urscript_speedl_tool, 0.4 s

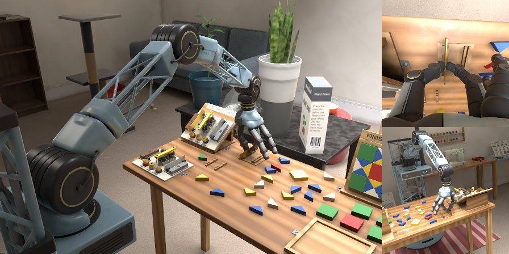R 230 714 1351, 5 100 -5, 70 -8 -71, 0, tips 0 -12 176, 30 109 168, 0 10 178, -30 109 168. Base. Camera 754, -1 41 91, 100 2 0

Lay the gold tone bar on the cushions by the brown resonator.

speedl(in_tool([0.000, 0.000, -0.007, 0.00, 0.00, 0.00]), a=5)
rq_move(255)
set_thumb([0.000, 0.000, 0.000])
set_index([0.000, -0.015, 0.008])
set_middle([0.000, 0.000, 0.000])
set_ring([0.000, -0.015, 0.008])
set_base([0.000, 0.000, 0.000])
